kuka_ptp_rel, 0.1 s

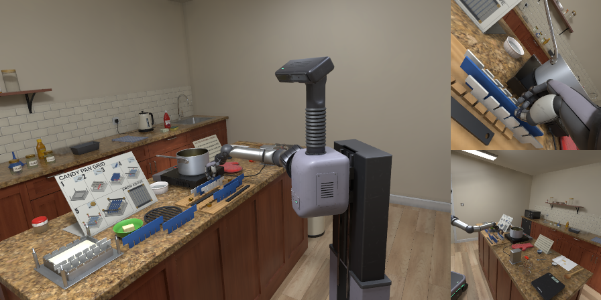R joints 146 109 45 79 -122 -55 22, 396 -646 78, 9 -8 -99, 74 -67 12, 9, tips 12 29 104, 20 51 106, 5 50 105, -8 33 55. Torso joints 826. Base. Camera 428 969 657, -7 -96 -26, -99 10 -8

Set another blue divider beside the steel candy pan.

PTP_REL {A1 -0.06, A2 0.03, A3 -0.41, A4 -0.14, A5 0.01, A6 0.48, A7 0.12}
GRIP(9.2)
